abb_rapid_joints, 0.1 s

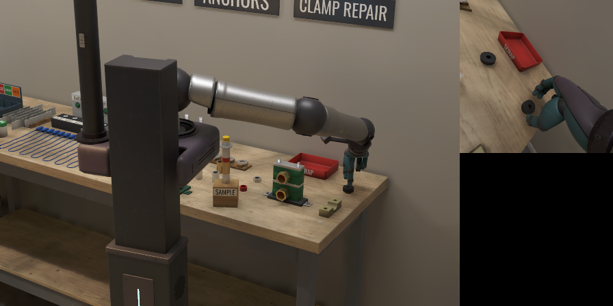R joints 68 102 71 50 -58 39 -49, 607 -366 47, 0 0 -100, 97 25 0, 46, tips 15 17 124, 23 77 125, 7 77 125, -10 40 66, -22 39 60. Torso joints 843. Base. Camera -1503 -717 969, 88 31 -37, 34 -94 0
MoveAbsJ [68.2,101.9,71.2,50.4,-57.7,38.9,-49.3], vmax, fine, tool0;
g_MoveTo 45.5;
Set_thumb [14.6,16.9,124.1];
Set_index [23.5,77.4,125.3];
Set_middle [6.5,77.4,125.1];
Set_ring [-9.8,40.2,66.1];
Set_little [-21.6,38.9,59.7];
Set_torso [843.3];
Set_base [0.0,0.0,0.0];

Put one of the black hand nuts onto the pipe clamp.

MoveAbsJ [68.1,101.9,71.1,50.5,-57.9,38.5,-49.1], vmax, fine, tool0;
g_MoveTo 46.0;
Set_thumb [14.7,16.6,124.1];
Set_index [23.6,77.6,125.3];
Set_middle [6.5,77.8,125.0];
Set_ring [-9.8,40.2,66.4];
Set_little [-21.4,38.9,59.7];
Set_base [0.1,0.1,0.0];
